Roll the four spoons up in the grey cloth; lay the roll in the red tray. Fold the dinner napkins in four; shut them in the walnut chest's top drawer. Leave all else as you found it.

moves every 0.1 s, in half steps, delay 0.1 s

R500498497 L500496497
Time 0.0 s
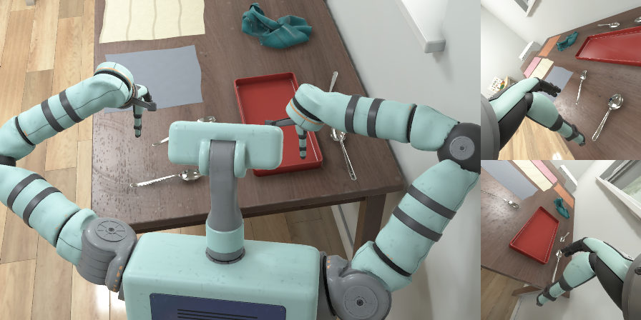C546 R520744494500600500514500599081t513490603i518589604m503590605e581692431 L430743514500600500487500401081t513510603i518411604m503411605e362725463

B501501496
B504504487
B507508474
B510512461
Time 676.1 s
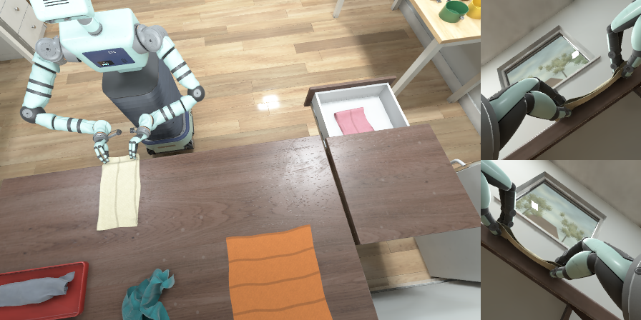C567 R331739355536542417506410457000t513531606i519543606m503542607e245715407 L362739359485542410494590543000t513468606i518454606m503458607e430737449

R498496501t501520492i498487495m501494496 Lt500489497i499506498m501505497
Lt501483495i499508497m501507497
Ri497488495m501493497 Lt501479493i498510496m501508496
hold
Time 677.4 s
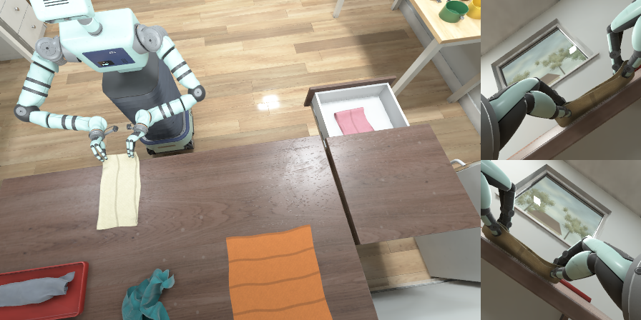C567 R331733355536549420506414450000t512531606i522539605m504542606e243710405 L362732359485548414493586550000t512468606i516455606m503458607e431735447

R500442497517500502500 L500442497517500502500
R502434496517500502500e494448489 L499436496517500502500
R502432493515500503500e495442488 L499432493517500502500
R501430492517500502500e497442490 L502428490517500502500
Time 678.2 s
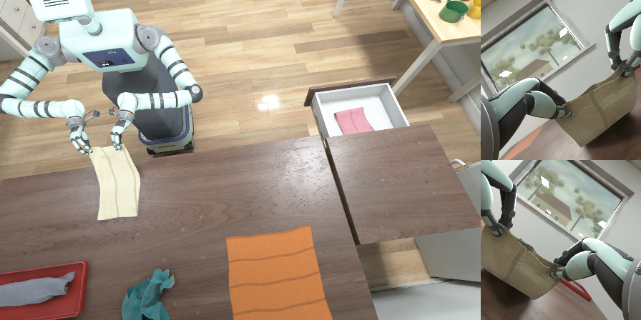C567 R332705351534568435509429430000t512531606i522539604m504542606e240687402 L363705355483568429491571570000t512468606i516455606m503458607e432719434

R501426492515500503500e503442500 L501428492517500504500
R502426490515500503500e504446502 L502428490517500502500
R502430490517500502500e510450502 L501430492516500500500
R501432492515500503500e510454502 L502432493514500501500
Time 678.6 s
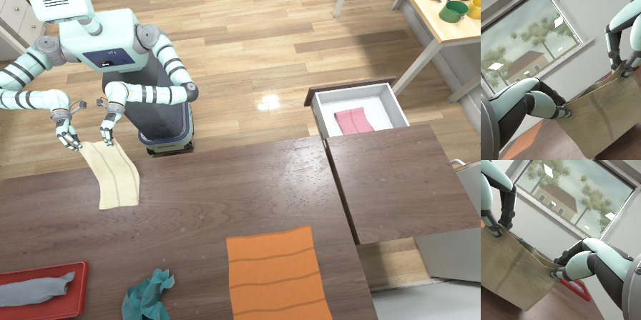C567 R332690349533576445510439422000t512531606i522539604m504542606e241674402 L363690353482577438490561579000t512468606i516455606m503458607e430707426

R502432493514500501500e513456503 L502434493515500503500t502480493
R502434493514500501500 L504434492515500503500
R502432493514500501500 L505432493514500501500
R503434495514500501500 L503434495514500501500
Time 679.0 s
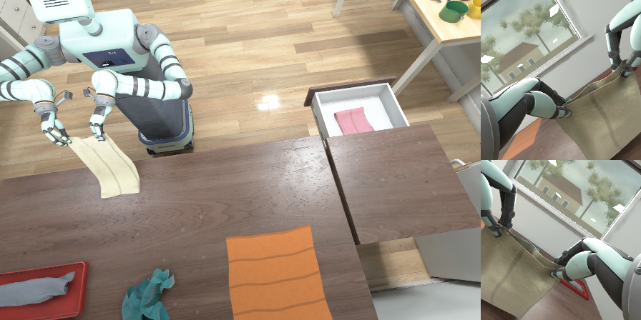C567 R333676347532583454511448415000t512531606i522539604m504542606e243664403 L364676351481583448489551585000t512468606i516455606m503458607e426695420

R503436495515500503500 L503434495513500503500
R504436492514500504500 L502436493513498503500
R504438492513500503500 L502438493513498503500
R501446494511500501500 L503446495511500501500
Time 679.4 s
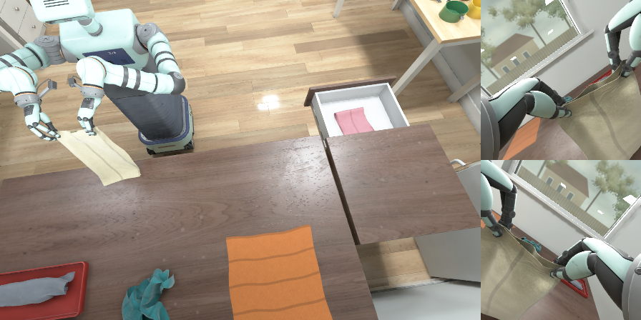C567 R334662345530588464512459410000t512531606i522539604m504542606e248656404 L364662349479588457488542590000t512468606i516455606m503458607e422683417

R502454496508500501500 L503454497508500501500
R502464499506500501500 L502464499507500502500
R501474502504500499500 L502474499506500501500
R500484500 L501484502
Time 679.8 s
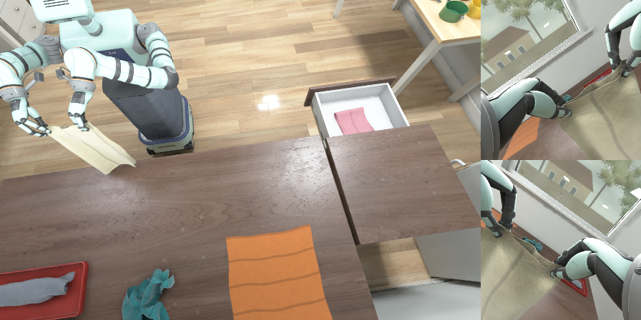C567 R334654344530590470513465407000t512531606i522539604m504542606e252651404 L365654348478590463488535593000t512468606i516455606m503458607e417674416

hold
L500496503
hold
hold
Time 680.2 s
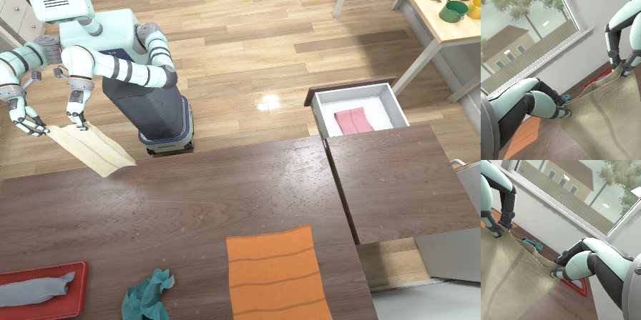C567 R334653344530590470512465407000t512531606i522539604m504542606e253650404 L365653348479591464488534593000t512468606i516455606m503458607e417672416

hold
R500498503501500502500
hold
hold
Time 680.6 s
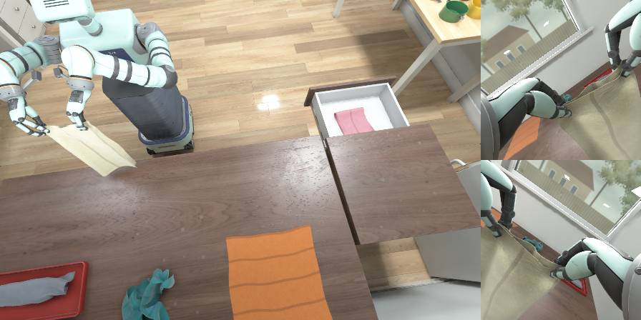C567 R334653344530591471513466407000t512531606i522539604m504542606e253650404 L365653348479591464488534593000t512468606i516455606m503458607e417672416

hold
hold
hold
hold
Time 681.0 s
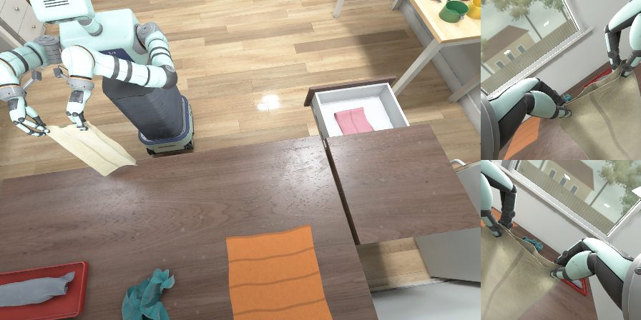C567 R334653344530591471513466407000t512531606i522539604m504542606e253650404 L365653348479591464488534593000t512468606i516455606m503458607e417672416

hold
hold
hold
hold
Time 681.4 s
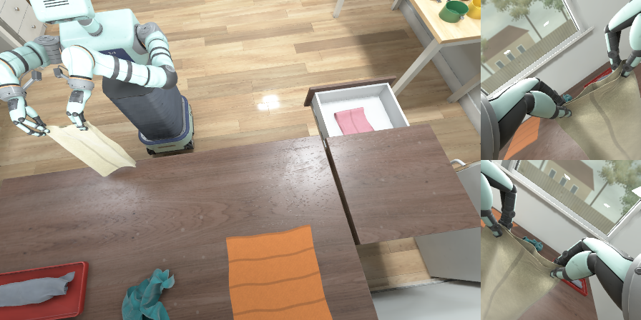C567 R334653344530591471513466407000t512531606i522539604m504542606e253650404 L365653348479591464488534593000t512468606i516455606m503458607e417672416

hold
B500503500
B500507500
B499511500
